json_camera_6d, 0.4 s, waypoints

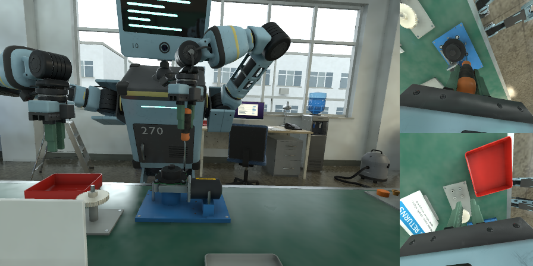R -389 35 547, -4 99 14, -3 -14 99, 19. L -45 -25 631, -5 99 15, 64 -9 77, 29. Base. Camera 318, 4 -99 -15
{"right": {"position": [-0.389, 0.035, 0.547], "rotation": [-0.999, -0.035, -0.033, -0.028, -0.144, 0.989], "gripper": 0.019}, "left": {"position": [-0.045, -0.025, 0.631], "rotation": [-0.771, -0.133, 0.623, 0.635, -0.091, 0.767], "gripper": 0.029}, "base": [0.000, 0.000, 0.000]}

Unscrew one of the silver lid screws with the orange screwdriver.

{"right": {"position": [-0.388, 0.036, 0.547], "rotation": [-0.999, -0.035, -0.033, -0.028, -0.144, 0.989], "gripper": 0.019}, "left": {"position": [-0.044, -0.033, 0.630], "rotation": [-0.349, -0.146, 0.926, 0.936, -0.011, 0.351], "gripper": 0.000}, "base": [0.000, 0.000, 0.000]}
